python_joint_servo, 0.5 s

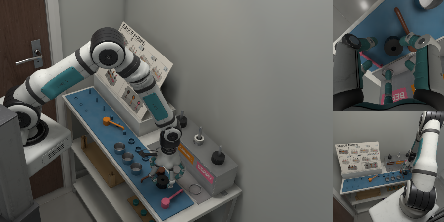R joints 48 44 108 0 28 -30, 399 -369 78, 0 0 -100, 95 -31 0, 82, tips 0 -49 147, 47 -15 146, 29 40 147, -29 39 147, -47 -15 146. Torso joints 735. Base. Camera -564 -906 1330, 66 39 -64, 57 -82 9
arm.servo_j([0.830, 0.770, 1.877, 0.005, 0.492, -0.517])
arm.gripper.move(0.082)
arm.move_thumb(0.000, -0.049, 0.147)
arm.move_index(0.047, -0.015, 0.146)
arm.move_middle(0.029, 0.040, 0.147)
arm.move_ring(-0.029, 0.039, 0.147)
arm.move_little(-0.047, -0.015, 0.146)
torso.move(0.735)
base.move(0.000, 0.000, 0.000)

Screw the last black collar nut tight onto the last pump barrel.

arm.servo_j([0.830, 0.790, 1.873, 0.005, 0.479, -0.537])
arm.move_thumb(0.000, -0.048, 0.147)
arm.move_index(0.048, -0.016, 0.147)
arm.move_middle(0.029, 0.040, 0.146)
arm.move_ring(-0.028, 0.040, 0.147)
